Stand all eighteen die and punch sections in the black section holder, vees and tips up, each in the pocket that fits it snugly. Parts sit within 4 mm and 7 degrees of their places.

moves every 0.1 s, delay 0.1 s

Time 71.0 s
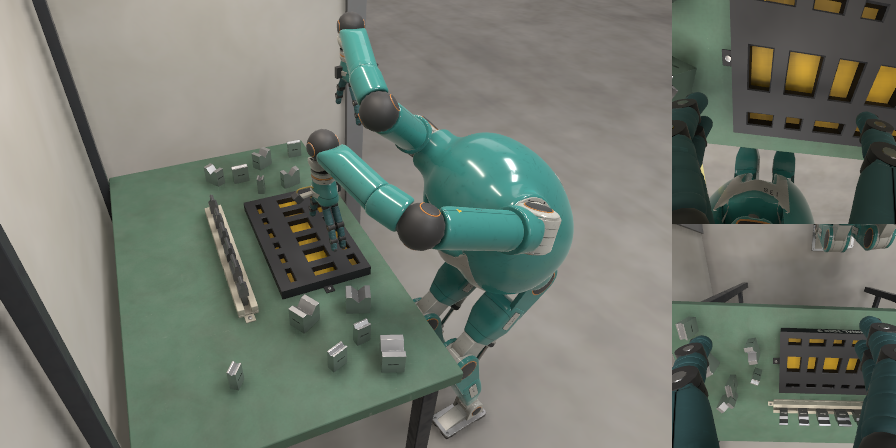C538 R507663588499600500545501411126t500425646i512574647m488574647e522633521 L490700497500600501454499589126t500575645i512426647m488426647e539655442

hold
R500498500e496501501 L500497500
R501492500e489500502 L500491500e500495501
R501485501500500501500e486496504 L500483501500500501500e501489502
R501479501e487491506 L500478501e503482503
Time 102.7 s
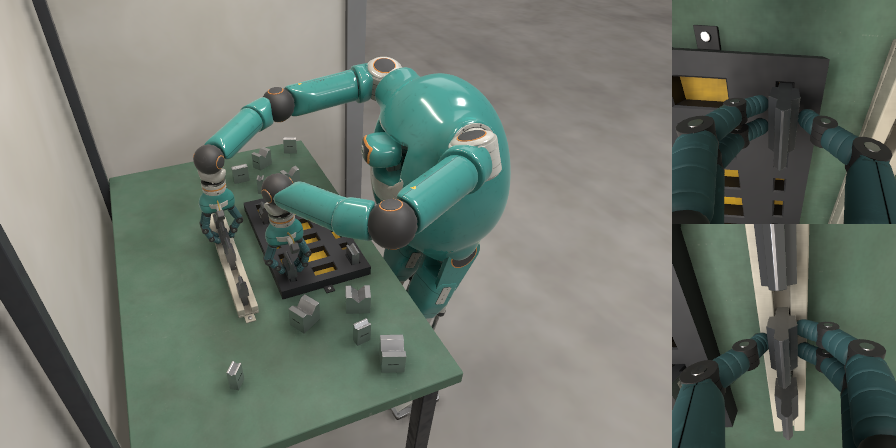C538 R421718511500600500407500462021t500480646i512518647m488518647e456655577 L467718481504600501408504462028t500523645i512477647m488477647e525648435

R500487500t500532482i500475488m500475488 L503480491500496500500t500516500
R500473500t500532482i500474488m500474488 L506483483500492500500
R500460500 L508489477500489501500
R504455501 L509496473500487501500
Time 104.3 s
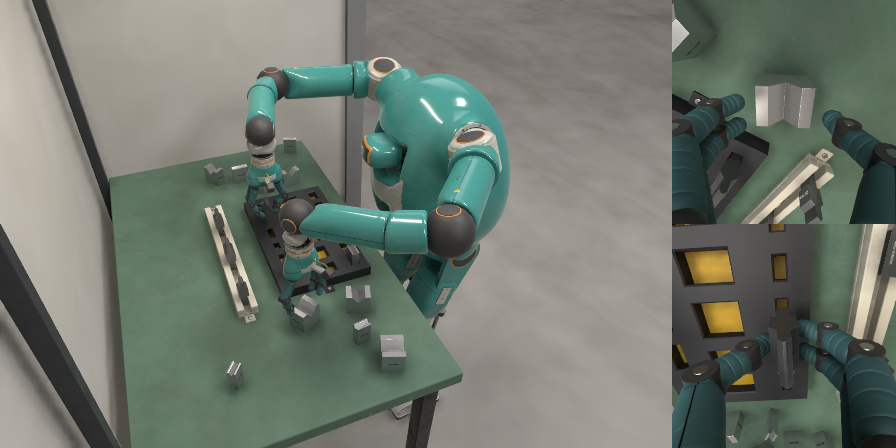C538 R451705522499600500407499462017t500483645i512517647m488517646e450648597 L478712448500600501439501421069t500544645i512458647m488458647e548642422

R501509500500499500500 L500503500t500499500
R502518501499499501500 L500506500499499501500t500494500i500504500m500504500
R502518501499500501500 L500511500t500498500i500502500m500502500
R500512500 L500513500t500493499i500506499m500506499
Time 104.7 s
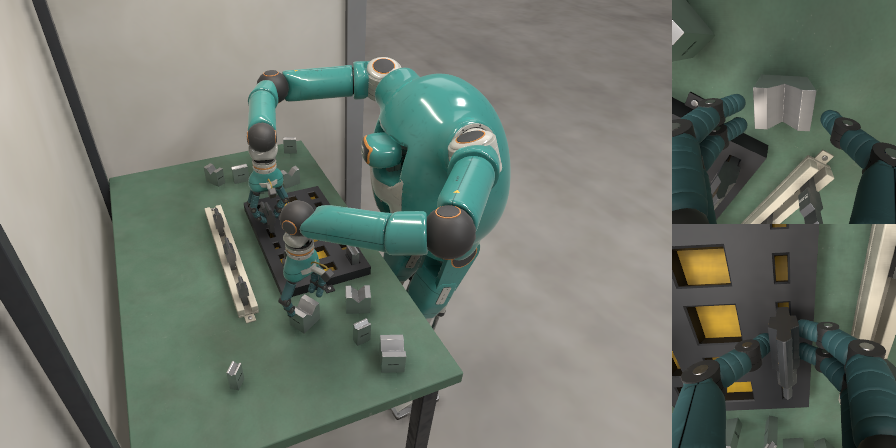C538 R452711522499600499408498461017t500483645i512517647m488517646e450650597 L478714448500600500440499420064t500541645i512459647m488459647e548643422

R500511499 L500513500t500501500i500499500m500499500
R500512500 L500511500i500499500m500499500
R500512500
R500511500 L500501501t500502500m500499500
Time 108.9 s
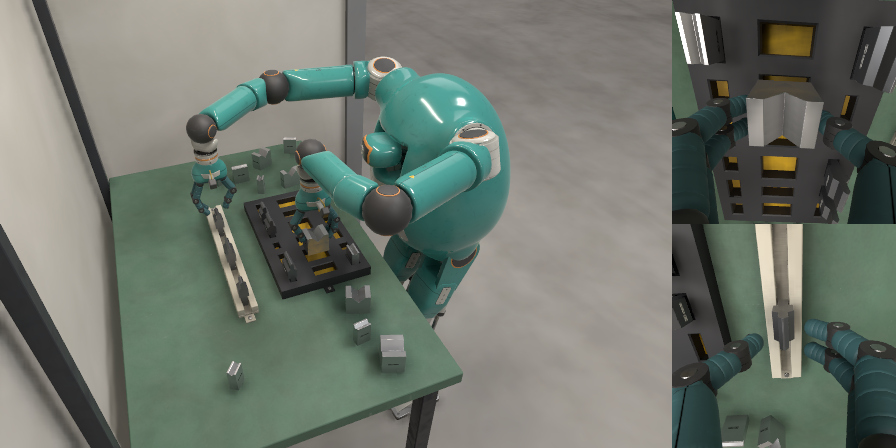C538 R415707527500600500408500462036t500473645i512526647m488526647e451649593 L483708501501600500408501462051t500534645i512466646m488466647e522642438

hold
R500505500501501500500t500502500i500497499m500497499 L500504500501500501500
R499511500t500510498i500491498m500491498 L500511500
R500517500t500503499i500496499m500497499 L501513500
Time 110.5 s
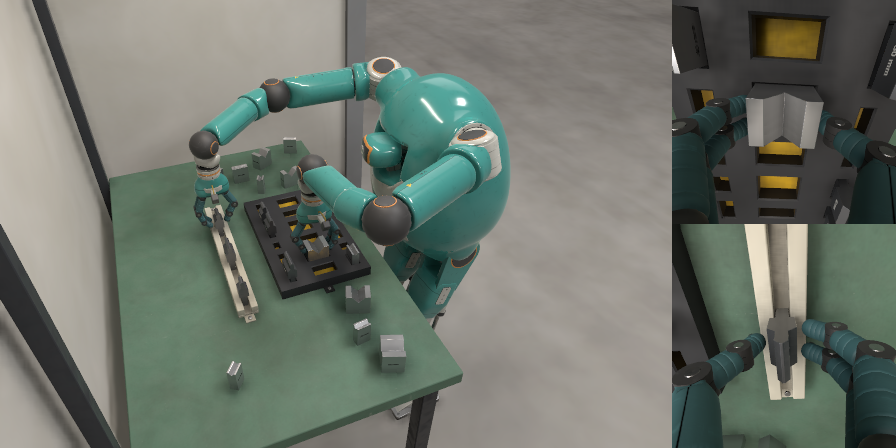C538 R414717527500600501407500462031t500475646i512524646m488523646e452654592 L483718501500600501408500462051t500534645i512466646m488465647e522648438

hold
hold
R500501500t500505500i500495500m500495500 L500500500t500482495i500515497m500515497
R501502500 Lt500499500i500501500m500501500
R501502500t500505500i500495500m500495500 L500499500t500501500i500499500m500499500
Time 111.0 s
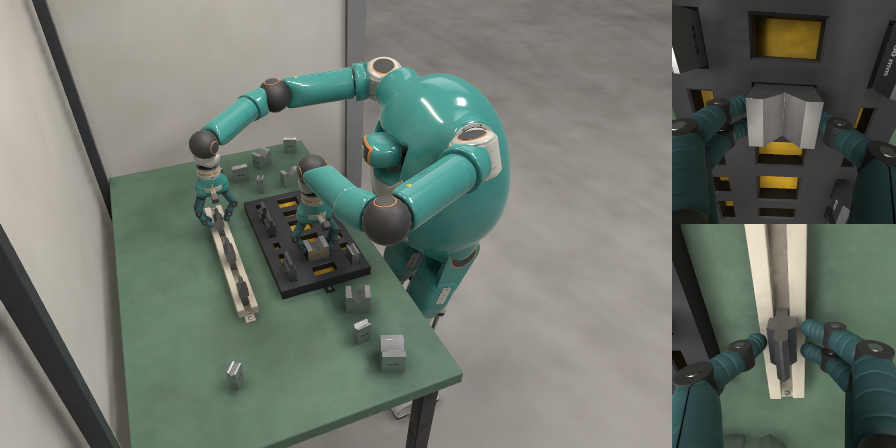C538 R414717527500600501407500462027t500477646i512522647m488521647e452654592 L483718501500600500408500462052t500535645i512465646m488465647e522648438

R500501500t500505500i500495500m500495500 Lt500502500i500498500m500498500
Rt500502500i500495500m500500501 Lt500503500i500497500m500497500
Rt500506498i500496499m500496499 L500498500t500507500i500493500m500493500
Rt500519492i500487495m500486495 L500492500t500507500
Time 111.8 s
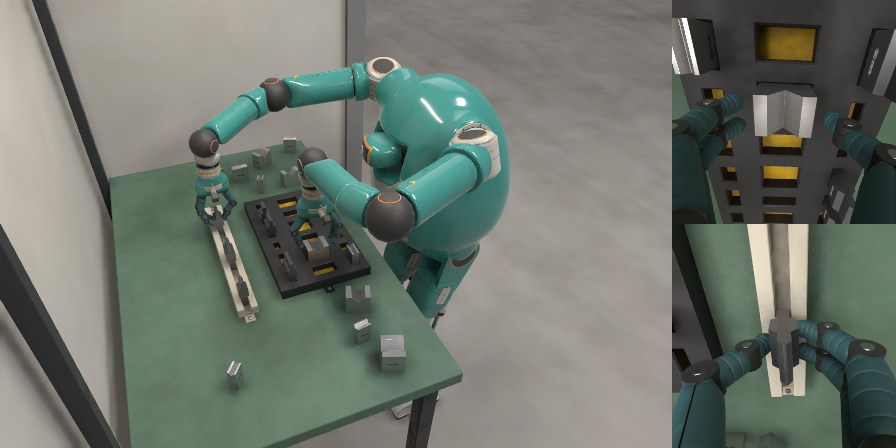C538 R414713527500600500407500462017t500483645i512517646m488517646e451652593 L485710499499600501407500464070t500544645i512457646m488457647e525643435

R504454497500500499500 L516495475500506500500e526493481
R518463488 L517499473500507500500
R532478478 L517499473500507499500
R539488473e502492490 L517499473500506499500
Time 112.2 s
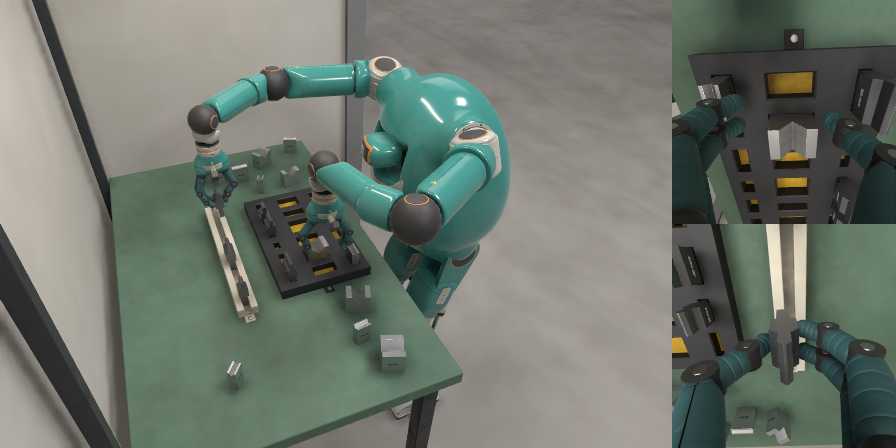C538 R420698524500600500407501462017t500483645i512517646m488517646e452645592 L491709489499600501404499472070t500544645i512457646m488457647e534641429

R541493471e503494487 L517499473500506500500
R540497472e504497484 L517500473500507500500
R541498471 L517500473500507500500
R541500471 L517501473500506500500
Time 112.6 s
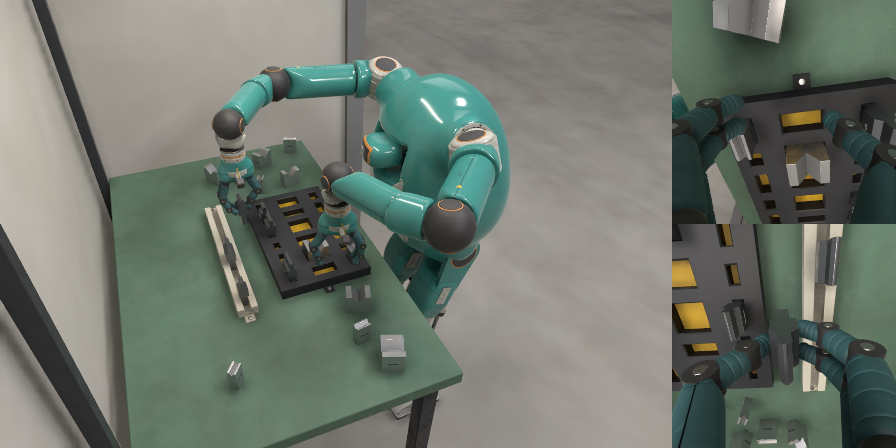C538 R440696510500600501407500462017t500483645i512517646m488517646e454643584 L500709475499600501401500483070t500544645i512457646m488457647e552639421

R541503472 L517501473500506500500
R539507473 L517502473500506500500
R537511474499499499500 L516504475500506499500
R527517481 L513506480499505499500
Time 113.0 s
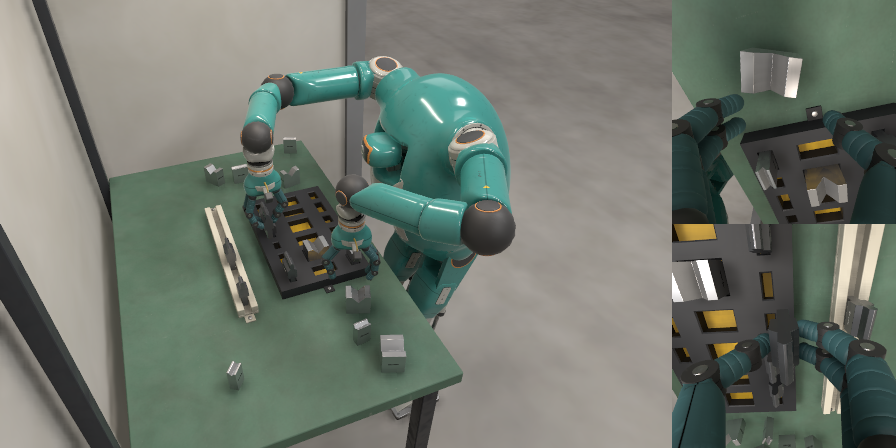C538 R458699498501600500408501462017t500483645i512517646m488517646e457645573 L507710463500600501400500493070t500544645i512457646m488457647e566637418

R515519490 L509506486499503500500
R506512496 L504504493500502500500
hold
hold
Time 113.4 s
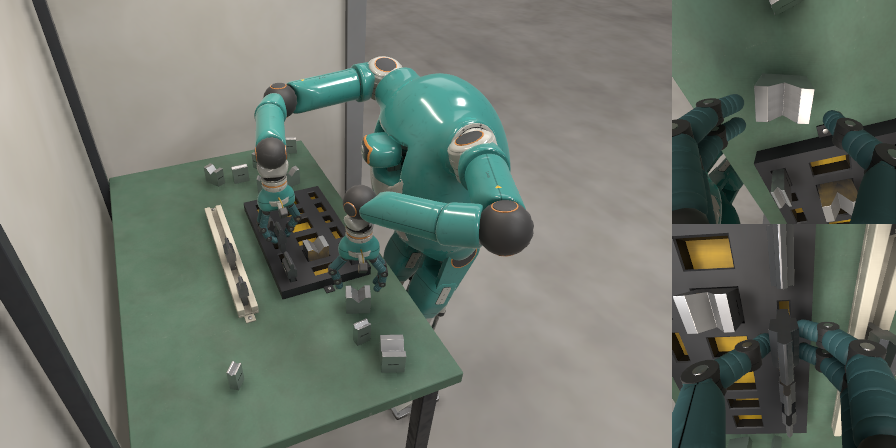C538 R462705496501600500408501462017t500483645i512517646m488517646e459649571 L510711460500600501400500496070t500544645i512457646m488457647e570637418

hold
hold
R500509501499501503500e499500503 L500503500t500497500i500502500m500502500
R501518501498501505500e498504504 L501507499499500500500t500489500i500508500m500507500
R501517501 L501512499t500495500i500503500m500503500
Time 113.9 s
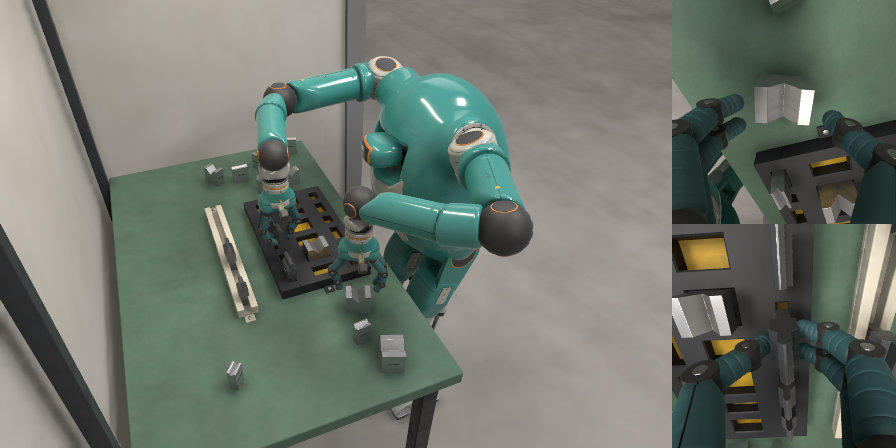C538 R462709496497600498407497462017t500483645i512517646m488517646e458650572 L510713459500600500400500496064t500540645i512460646m488459647e570637418

R501513500 L500515500t500501500i500500501m500500499
R500511499 L500513500i500498500m500498500
R500512500 L500511500
R500512501t500530484i500474487
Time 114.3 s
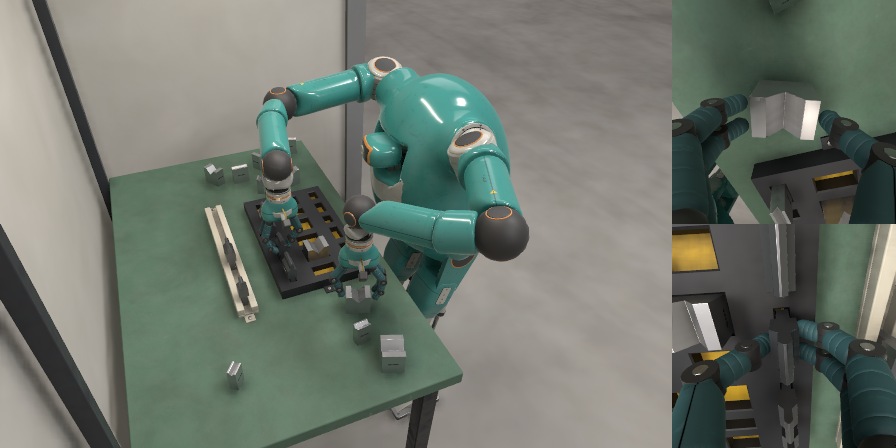C538 R462714496497600498407496462017t500483645i512517646m488517646e458652572 L510718459500600500400500496063t500541645i512460647m488460646e569640418

R500511501 L500502501
R500506500
hold
hold
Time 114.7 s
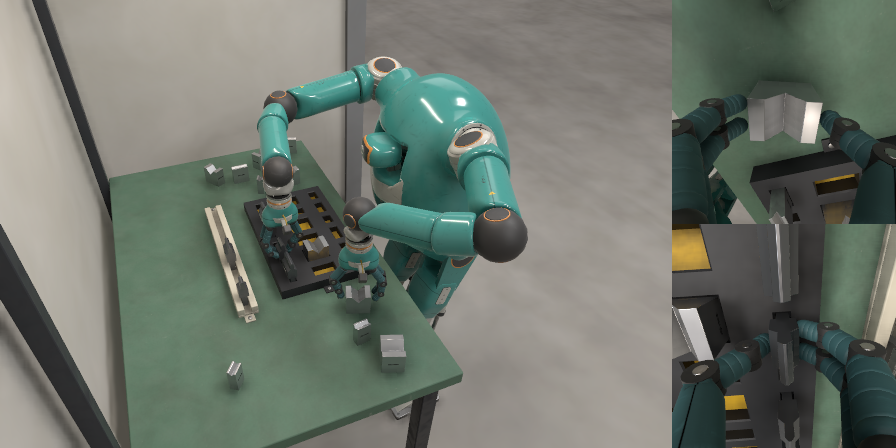C538 R462718496497600498407496462017t500483645i512517646m488517646e458655572 L510719459500600500400500496064t500541645i512460647m488459647e569640418

R500501500t500516494i500486495m500486495 L500501499t500495500i500505500m500505500
Rt500499500i500499500m500499500 L500502499
Rt500499500i500501500m500501500 L500502500t500495500i500505500m500505500
Rt500498500i500503500m500503500 Lt500499500i500505500m500505500
R500500500t500497500i500503500m500503500 Lt500501500i500501500m500505500
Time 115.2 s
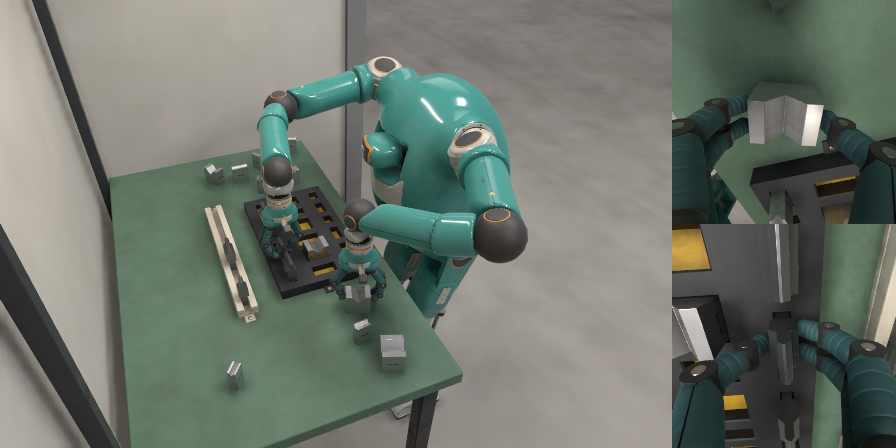C538 R462718496497600498407496462021t500480645i512519647m488519647e458655572 L510720459500600500400500496056t500537645i512464647m488464647e569641417

R500497500t500493500i500507500m500507500 Lt500494499i500504499m500504499
R500486500 Lt500480496i500514498m500513498
R499476503500502500500i500504500m500504500 L499497500t500468490i500523494m500522494
R494473515500507500500 L499487502t500465488i500527493m500526493e500491501
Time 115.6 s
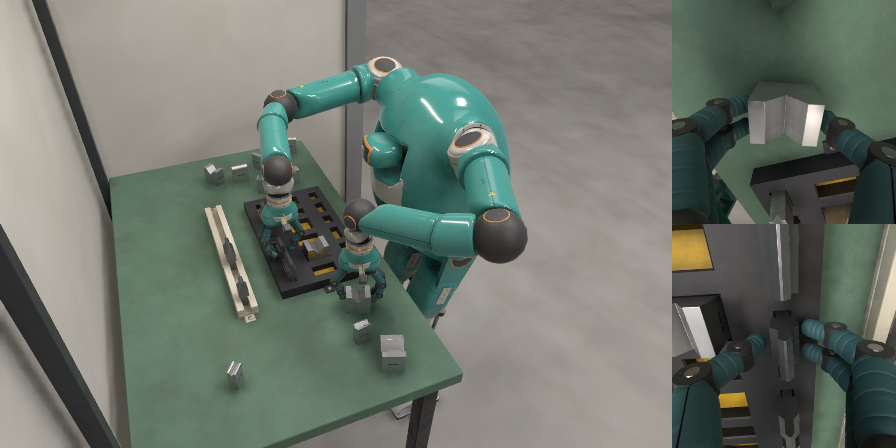C538 R462716496497600498407496462033t500475645i512525647m488525647e458654572 L510720459500600500400500496053t500536645i512466646m488465647e569641417

R489474529500512500500 L497474506t500464487i500528492m500528492
R485481538500515500500e488487535 L491463517500499501500t500465487
R483489541500517500500e490491538 L487459528500497500500
R483495541501518499500e491496538 L483466535500496500500
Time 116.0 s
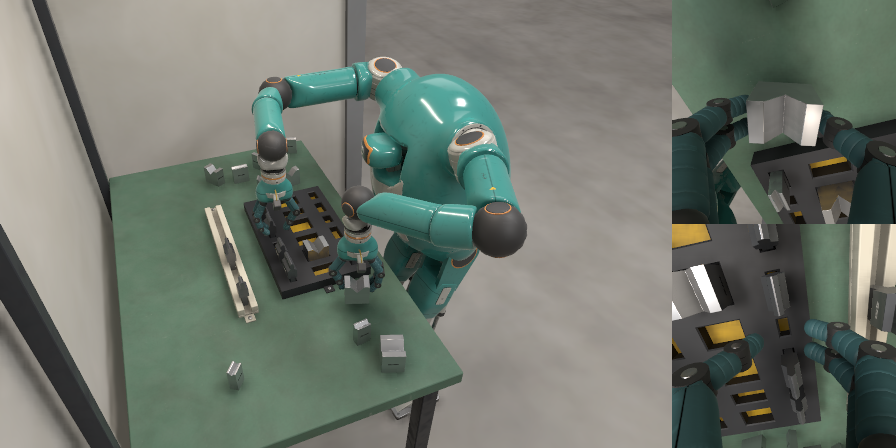C538 R458705507496600498403496478035t500473645i512526647m488526647e454648583 L508711463500600500400500495051t500534645i512466646m488466647e567637418

R483498542501518499500e493498539 L480476540500496500500
R483499542500518499500e495499540 L478485544500496500500
R483498541500518499500 L478488545499496500500
R483501542501518499500 L478493546500495500500
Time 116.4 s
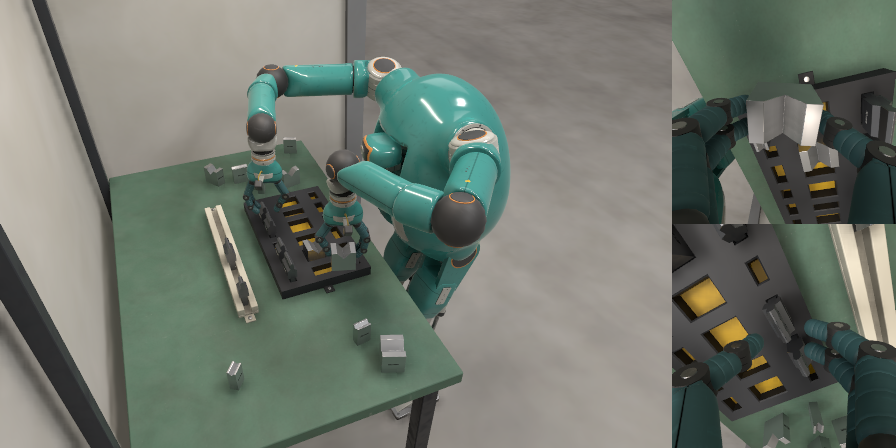C538 R449703527497600499400497509035t500473645i512526647m488526647e450646605 L498700482500600500401500488051t500534645i512466646m488466647e542635425

R483500542501518500500 L478496545500495500500
R483500542500518500500 L478497546500496500500e455500532
R483501542500517499500 L478497546500496501500e459498535
R483500542500517499500 L478497545500495501500e463499536
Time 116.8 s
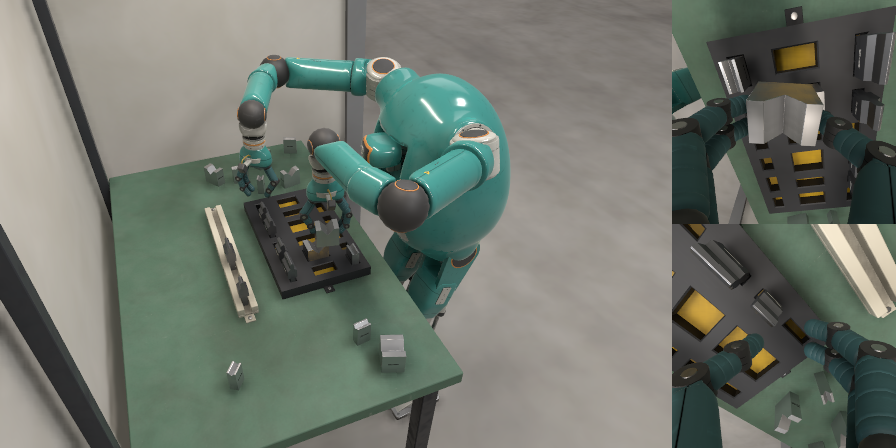C538 R442703543497600500406497533035t500473645i512526647m488526647e451646618 L489699500501600499402500482051t500534645i512466646m488466647e526636435

R483500542500518499500 L478498546501495500500e466500538
R483500541500518500500 L478498546501496500500e469500540
R483500541500518500500 L478497546500496501500e473499542
R484501542500518499500 L479498545500495501500e476500543
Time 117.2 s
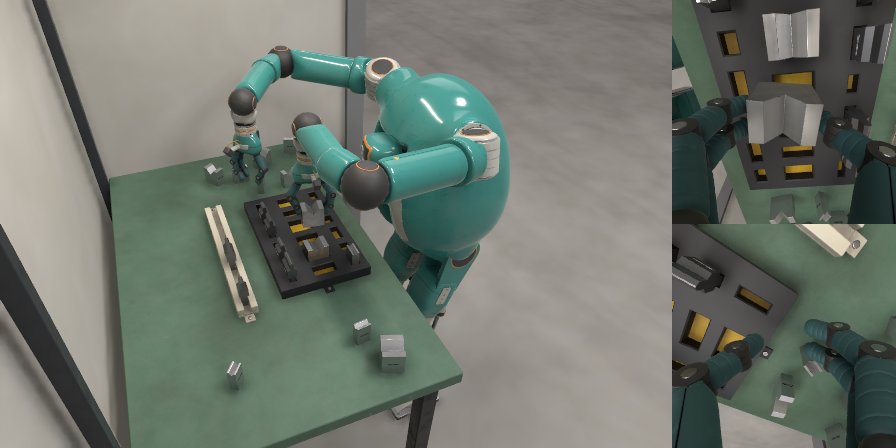C538 R433703564499600501420499560035t500473645i512526647m488526647e456644637 L478699523501600500403501474051t500534645i512466646m488466647e507637457

R483501542500518500500 L478498545500495501500e479500544
R483504542500517500500 L478501545500496501500e482502546
R483504541500517500500 L478501546501496501500e485502547
R484508541500517499500 L479505545501496501500e488504547
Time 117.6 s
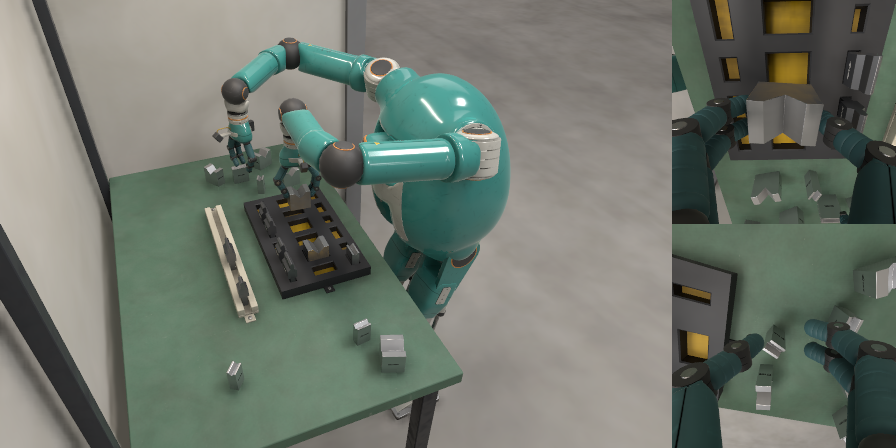C538 R426704580499600501437499577035t500473645i512526647m488526647e460643646 L469700541500600499405500468051t500534645i512466646m488466647e500637472

R485513539500517499500 L480510542500496501500e491508547
R488516529500513500500 L485513531500497501500e495510536
R493517518500508501500 L490514519500498501500e498509522
R497512507 L496510507e499506509
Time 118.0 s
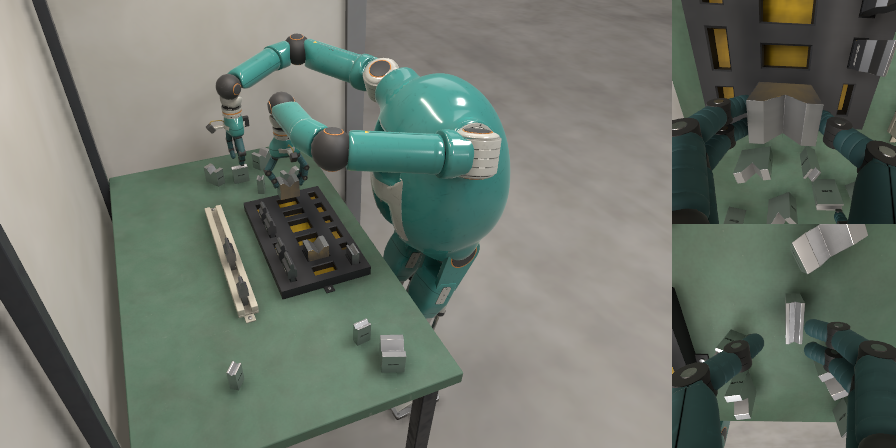C538 R418711597501600500458500591035t500473645i512526647m488526647e466644655 L460706559500600499407500462051t500534645i512466646m488466647e495642494

L499501501e500501501
Le500498498
R501500500
hold
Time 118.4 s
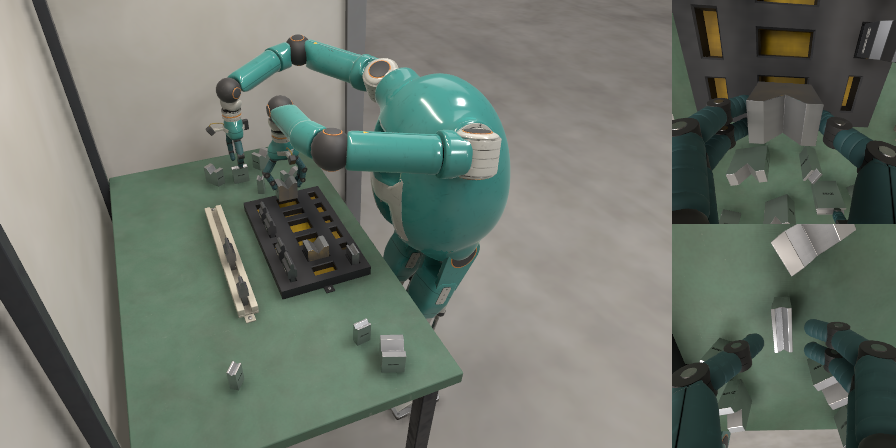C538 R418713598500600500459500591035t500473645i512526647m488526647e466644655 L460708560500600500407500462051t500534645i512466646m488466647e495643494

Rt500503501i500496500m500495500 L500498500
R500503499500501500500t500504501 L501505500501500499500
R500507498t500503499i500497499m500497499 L501512500
R501512498t500513496i500489497m500489497 L501513499
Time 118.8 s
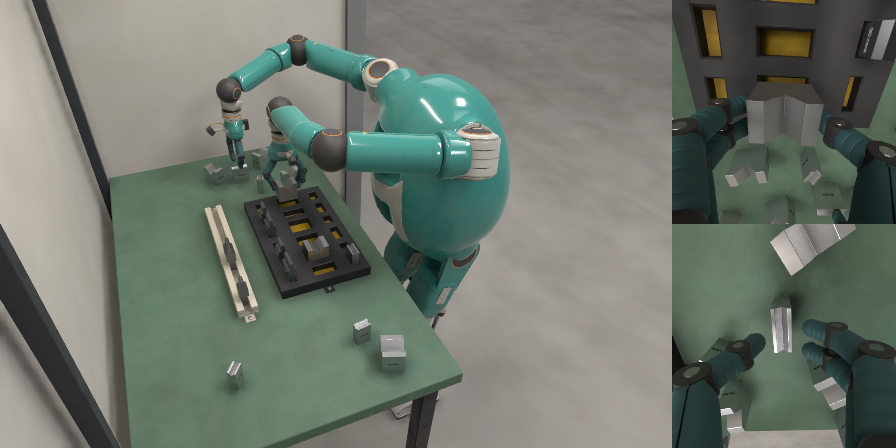C538 R418714598500600500460500592029t500476646i512523647m488522647e465645655 L460711560501600500408501462051t500534645i512466646m488466647e495645494

R501515499t500501500i500499500m500499500 L500511500
R500514500m500502501 L500511501
R500511500 L501511500
R500506500 L500506500
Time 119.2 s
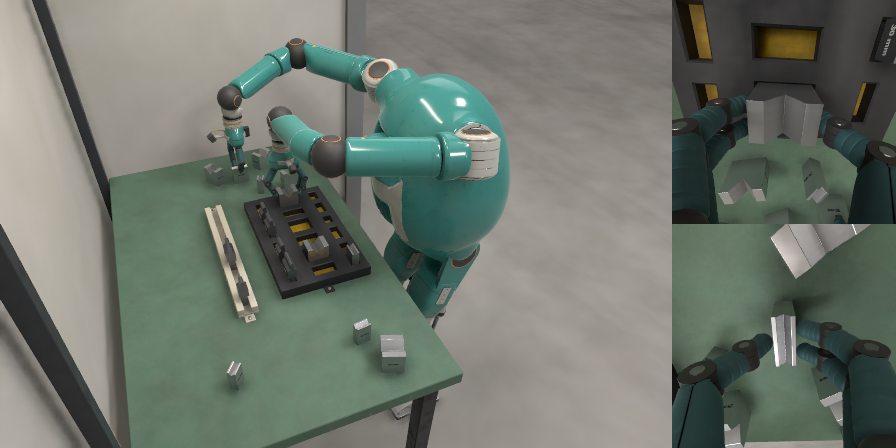C538 R418719597500600500460500592024t500479645i512520646m488520646e465647654 L460717560501600500408501462051t500534645i512466646m488466647e495649495

L500500500
hold
hold
R500501500t500505500i500495500m500495500 L501501500500499500500t500482495i500515497m500515497
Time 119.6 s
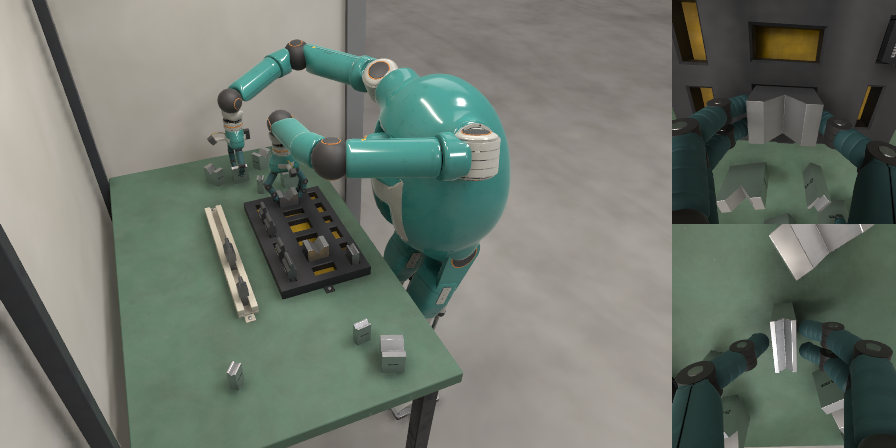C538 R418720597500600500460500592026t500478645i512521646m488521647e465648654 L460718560501600500408501462051t500534645i512466646m488466647e495649495

R500502500 Lt500501500i500501500m500501500
Rt500505500i500495500m500495500 L500500500500500500500t500501500i500499500m500499500
Rt500505500i500495500m500495500 L500500500t500502500i500497500m500497500
Rt500505498i500496498m500496498 Lt500502500i500496500m500496500
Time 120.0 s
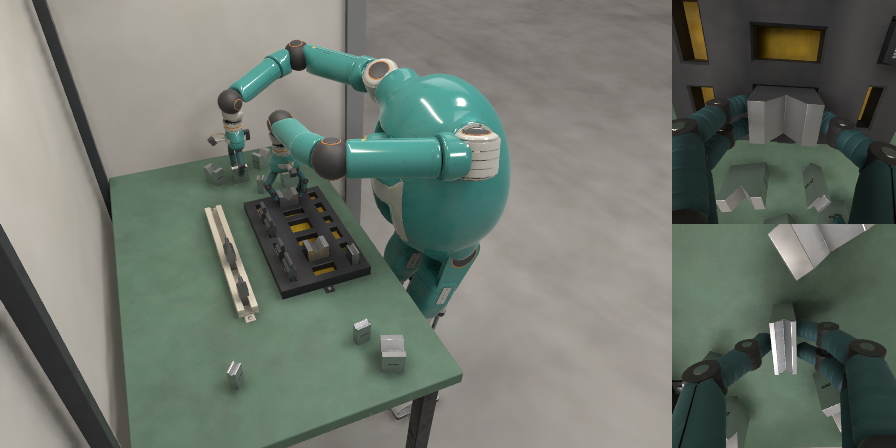C538 R418721597500600500460500592018t500482646i512517647m488517647e465648654 L460718560501600501408501462056t500537645i512464646m488464647e495649495

R500500500t500517492i500487494m500486494 L500498500t500507500i500493500m500493500
Rt500528485i500478490m500478490 L500487500t500507500
R500497500t500531482i500476489m500475489 L501477497500499500500t500505500
R502486499i500476489 L507479481500493500500t500501500
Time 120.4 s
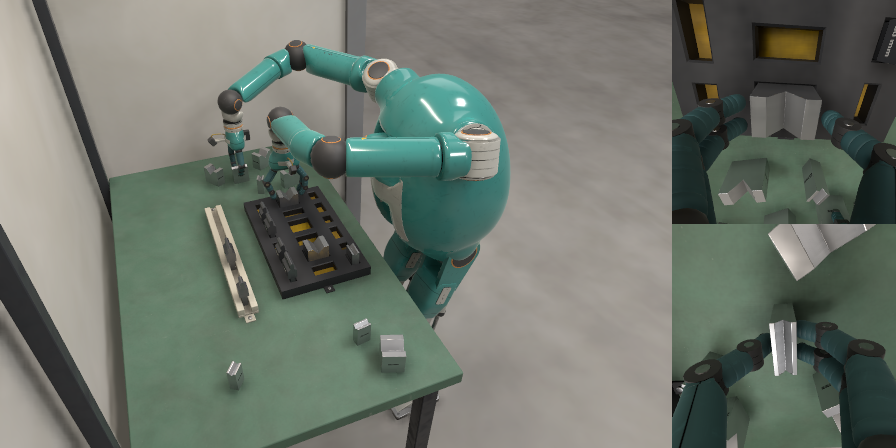C538 R418721597500600500460500592013t500485645i512516646m488516646e465648654 L460713560501600501408501461069t500544645i512458646m488458647e495646494

R504472495500498500500m500475489 L514487464500486500500
R511463487500493500500m500475488e502483500 L518493456500483500500
R519461481500489500500i500475489e501482498 L519498454500482499500
R526469476500486500500 L519499455500482499500
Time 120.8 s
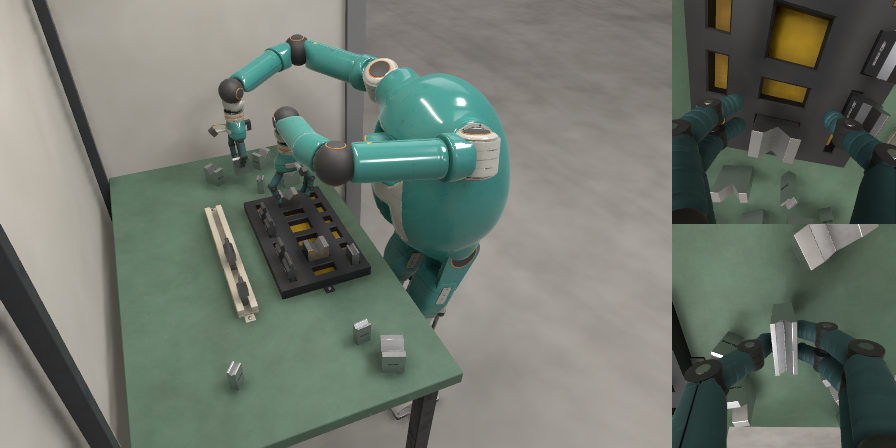C538 R423707593500600500452500587013t500485645i512516646m488516646e465642654 L467709542500600501420501440069t500544645i512457646m488457647e499642474

R529480472500484500500 L519500455500483499500
R530487470500482500500 L518500454500483500500
R530490469500482499500 L518500455500482500500
R532494469500482499500 L519500455499482499500
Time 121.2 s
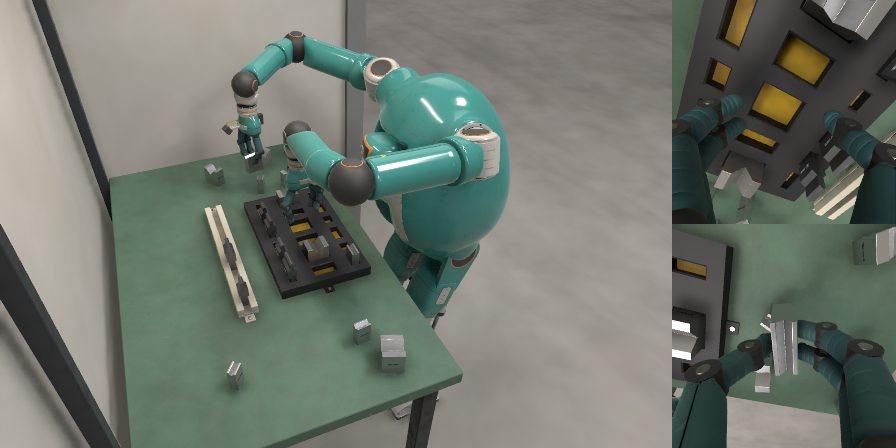C538 R436701580500600500430500572013t500485645i512516646m488516646e463640650 L476709522500600501439501421069t500544645i512457646m488457647e508640454

R532497469500482500500 L518500455499483499500
R531499469500482500500 L518500455500483499500
R531499469500482499500e488501477 L518500455500482500500
R532499469500482499500e487500474 L519500454500482500500
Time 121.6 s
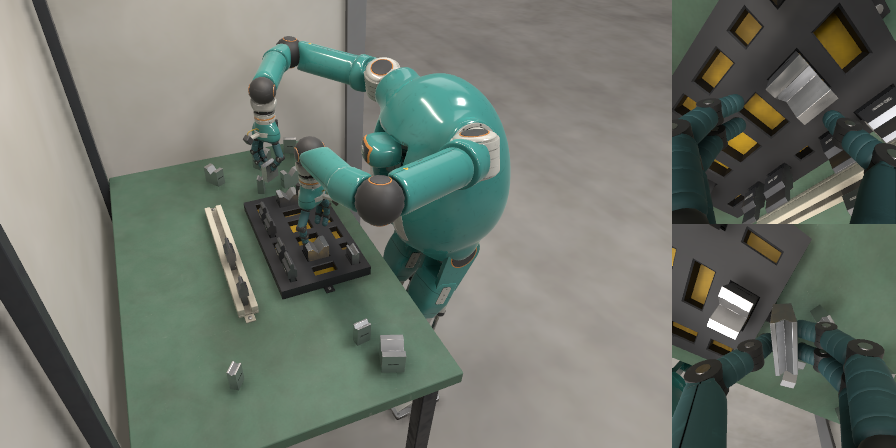C538 R451700567500600500413500550013t500485645i512516646m488516646e458642641 L484709502500600501463501407069t500544645i512457646m488457647e523639438

R532498469500482500500 L518500454500483499500e538492470
R532499469500482500500 L518500455500482499500
R531498469499482500500 L518498456499482500500
R532499469500482499500 L518500455499483500500
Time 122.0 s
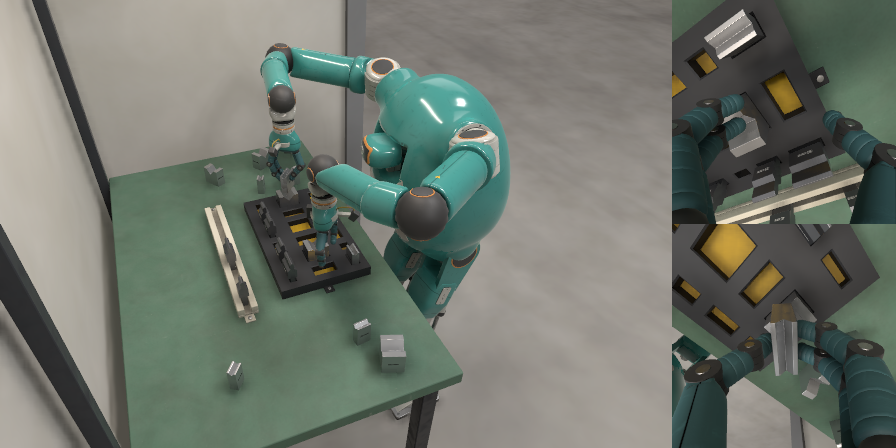C538 R465700553500600500403500523013t500485645i512516646m488516646e452643627 L492709482500600501490501401069t500544645i512457646m488457647e541636426

R532499469500482499500 L518500455500483500500
R532499468500482500500 L518500454500482500500
R532500469500482500500 L518500455500482499500
R531502469499482500500 L518501456499483499500
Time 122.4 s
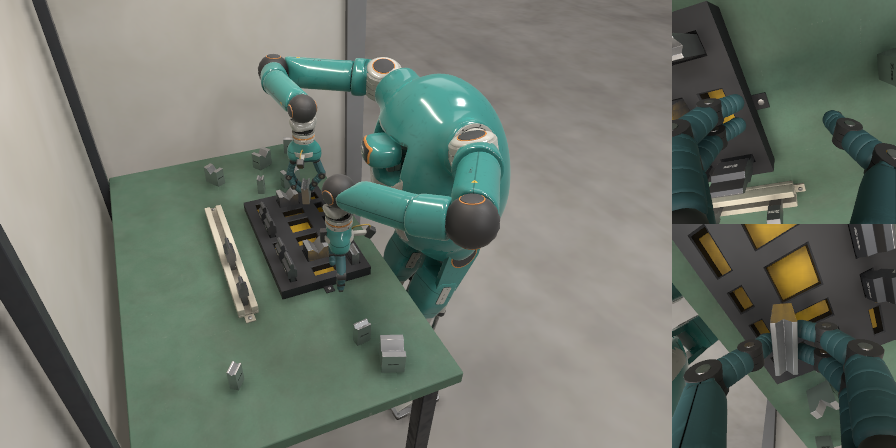C538 R478700541500600501400500499013t500485645i512516646m488516646e450644613 L499709464499600501513501401069t500544645i512457646m488457647e557635420

R531504469499482499500 L518501455499483500500
R531507470500482499500 L518502455500482500500
R530510471500483500500 L517503456500483500500
R522515479500488500500 L514506464499486500500
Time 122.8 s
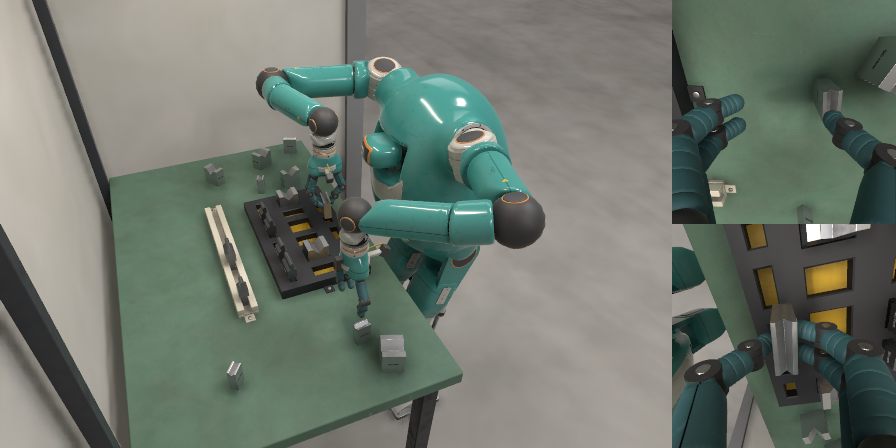C538 R494704526500600501405500469013t500485645i512516646m488516646e452648589 L509710442500600501542501409069t500544645i512457646m488457647e578633418

R513517487500492500500 L510507475499490500500
R506511495 L505504487500495500500
hold
R500499500
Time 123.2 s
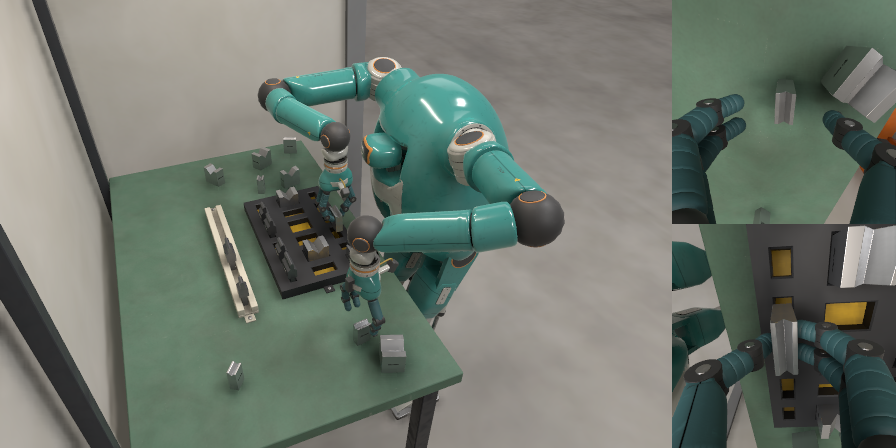C538 R497709523500600501408500462013t500485645i512516646m488516646e453651583 L512712434500600501551501414069t500544645i512457646m488457647e582632419

hold
hold
hold
R500506501498500502500 L500503500t500491500i500509500m500508500
R500514500497500503500 L500507499499501499500t500488500i500512500m500512500
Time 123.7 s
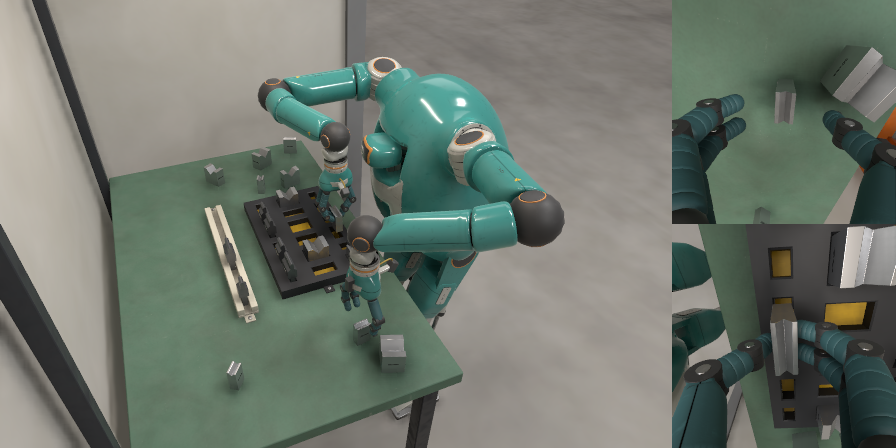C538 R497710523499600499408499462013t500485645i512516646m488516646e453652584 L511712435499600500550501414066t500542645i512459646m488459647e582632419

R500515500 L500511499t500488500i500512500m500512500e493500500
R500513500500500501500 L500514499t500488500i500512500m500512500
R500513500 L500512500i500508500
R501513500 L501512500t500492499i500507499m500507499
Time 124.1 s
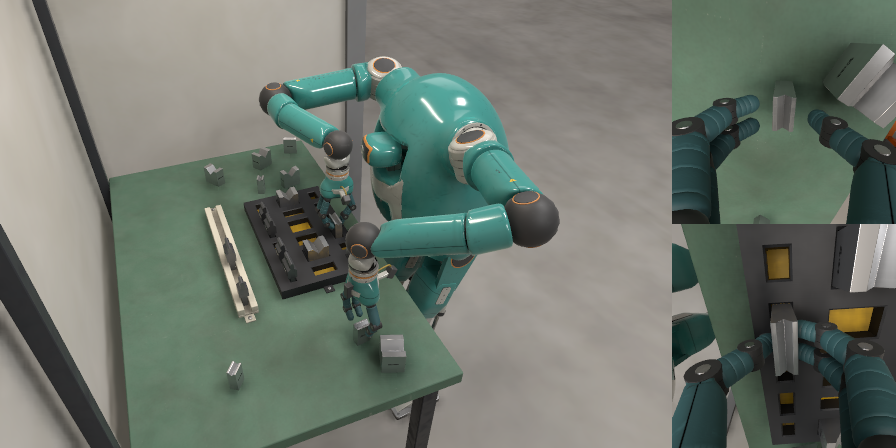C538 R497718523497600498407497462013t500485644i512516646m488516646e454655584 L511718434501600500550499413036t500527645i512474646m488473647e580633418

R500507500 L500506500t500498500i500502500m500503500
Lt500493498i500505499m500506499
Lt500481494i500515496m500515496
Lt500498500i500502500m500502500
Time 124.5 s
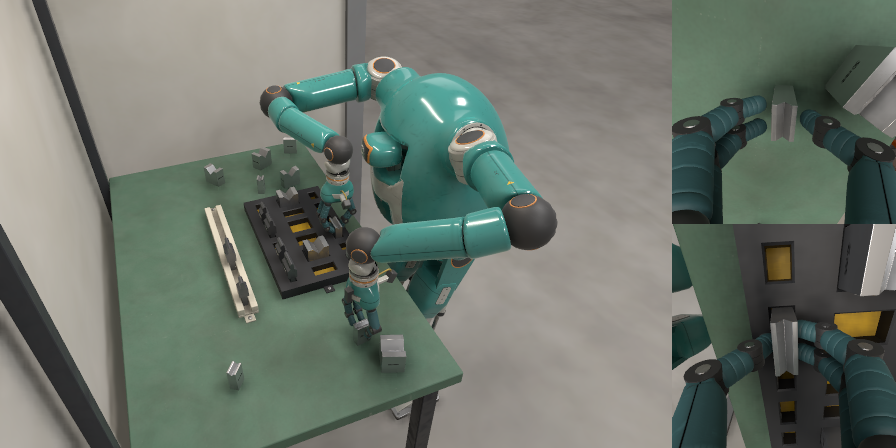C538 R497719523497600498408496462013t500485644i512516646m488516646e454656584 L511719434501600500550499413025t500521644i512478646m488478646e580634418

R500502500t500522489i500481492m500480492 Lt500492498i500507498m500507498
R500501500t500508497i500493498m500493498 L500500500t500482492i500514495m500515495
Rt500499500i500501500m500501500 L500501500t500473485i500521491m500521491
Rt500498500i500502500m500502500 Lt500475486
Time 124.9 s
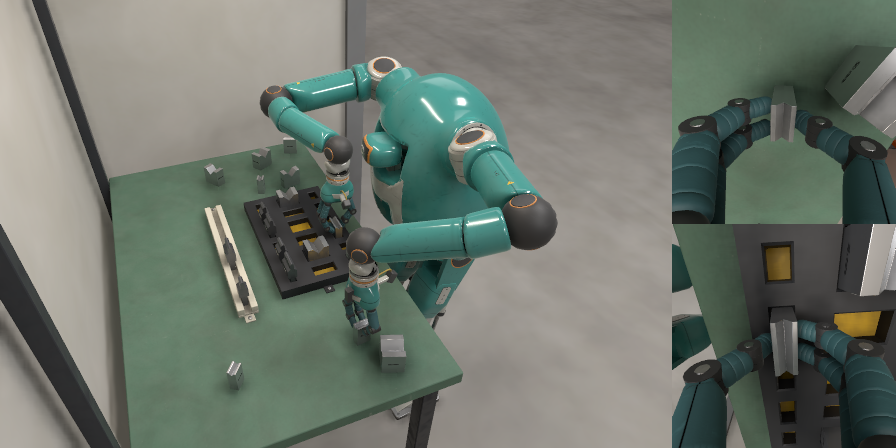C538 R497719523497600498408496462016t500484645i512517646m488517647e454656584 L511720434500600500550499413014t500515643i512484645m488483645e580634418

R500500500t500497500i500503500m500503500 Lt500474486i500522491m500522491
R500500500t500497500i500504500m500504500
R500498500t500493500i500506500m500506500
R500490500
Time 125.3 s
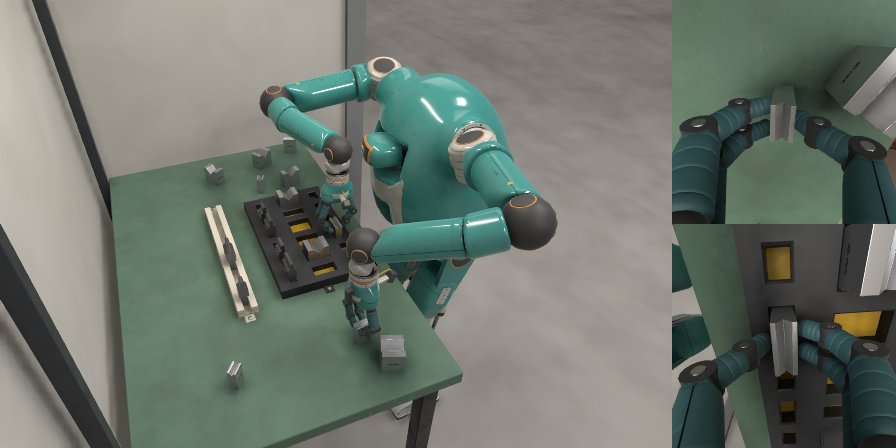C538 R497719523497600498408497462025t500479645i512521647m488521647e454656584 L511720434500600500550500413013t500514643i512484645m488484645e580634418

R499482502500499500500
R494480511500496500500t500499501
R489483523500493500500 L500499500
R485490531500491500500e492488536 L500487502500501500500
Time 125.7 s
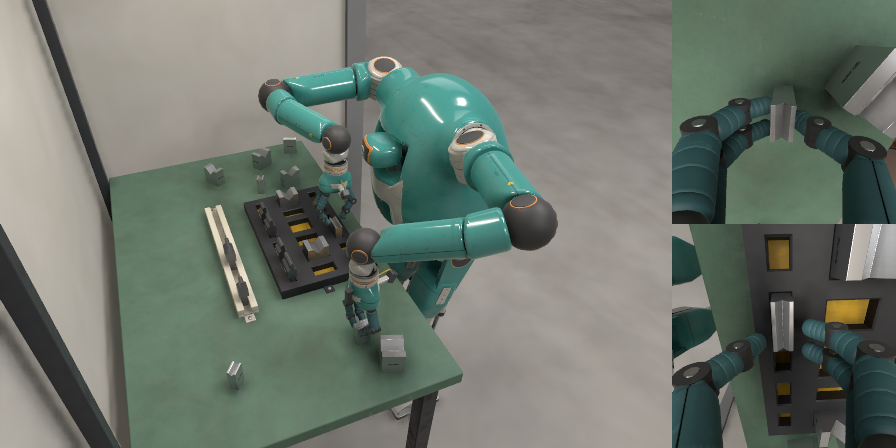C538 R495711528497600498410496457031t500475646i512524647m488524647e452651590 L512720434500600500550500413014t500514643i512484645m488484645e580634418

R483496535500490500500 L498474507500503500500
R483498537501489500500 L495465518500507500500
R483498538501489500500t500499500 L493463530500511500500
R483499538501489500500 L491470540500514500500
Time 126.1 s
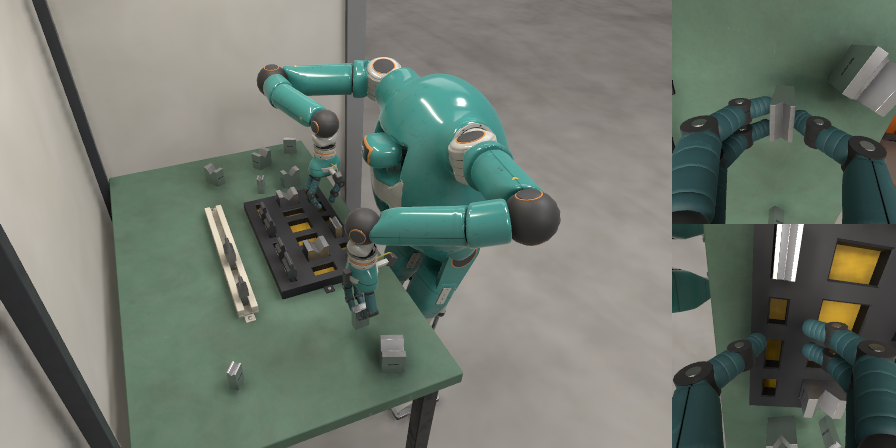C538 R487710544498600497418497443031t500475646i512524647m488524647e450648610 L510706442500600500541500409013t500514643i512484645m488483645e579631419

R483500538501489500500 L489479546500516500500
R484500538501489500500 L488486548500517500500
R485500537501489500500 L488491549500518500500e461498505
R486501537501489499500 L489495550500518500500e457499508
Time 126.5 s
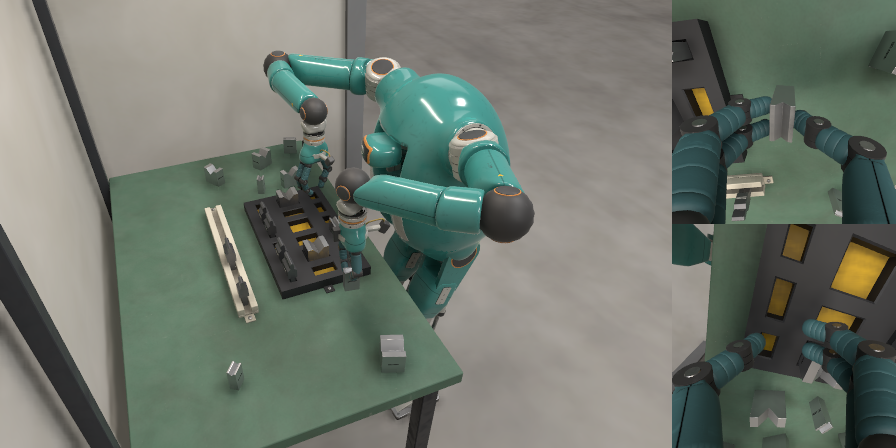C538 R479710560498600498429497430032t500475646i512524647m488524647e454646632 L504699463500600499515499401013t500514643i512484645m488483645e565630420

R486500538501489499500 L489497550500518500500e454501511
R486500538500489500500 L488499550501518499500e452503514
R486500539501489500500 L488500550501518500500e452503518
R486500539501489500500 L488499550500518500500e452502523
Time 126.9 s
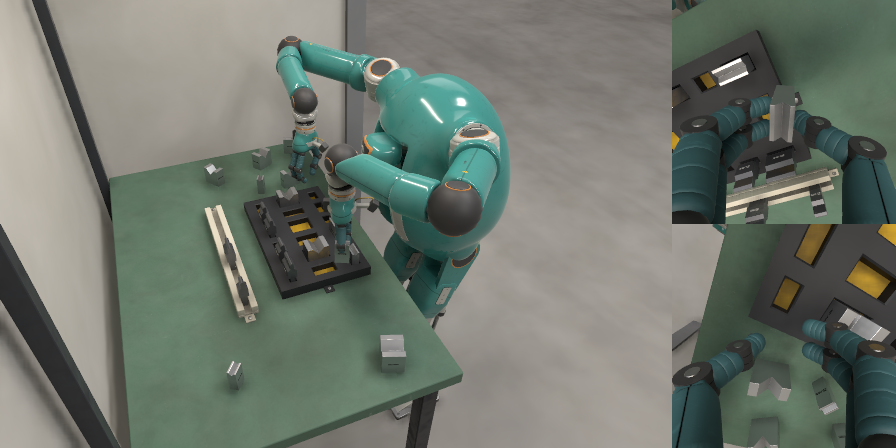C538 R473710577499600498442498419032t500475646i512524647m488524647e464641652 L499699485500600500488500401013t500514643i512484645m488483645e544631426

R487500539501489500500 L488499550500518500500m500523489e452502527
R488500539501489500500 L488499550501518500500e455502530
R489501539501488500500 L489500550501518500500e458502533
R488499539500488500500 L488498550500519501500e460501538
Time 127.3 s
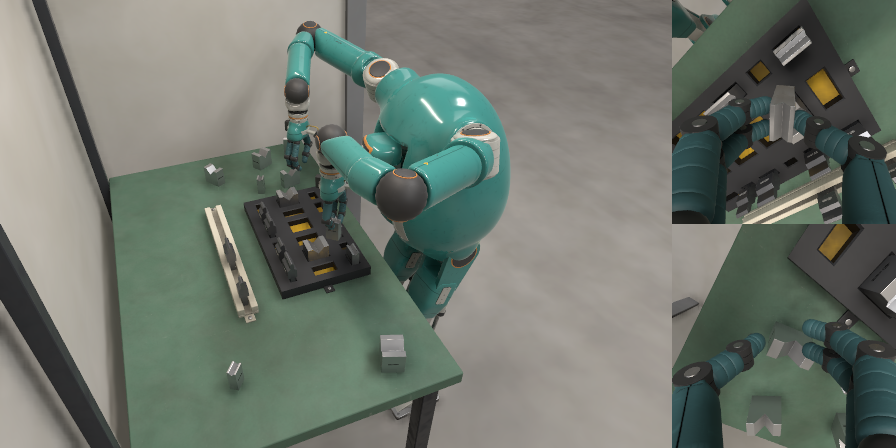C538 R467710594500600499457499410032t500475646i512524647m488524647e479634667 L494699508500600500461500408013t500514643i512484645m488483645e523632439

R489500539501489500500 L488499550500519500500e464502540
R490500539501489500500 L488500550501518500500e468502542
R490500540501489500500 L488500550501518500500
R490501540501489500500 L488500550500518500500
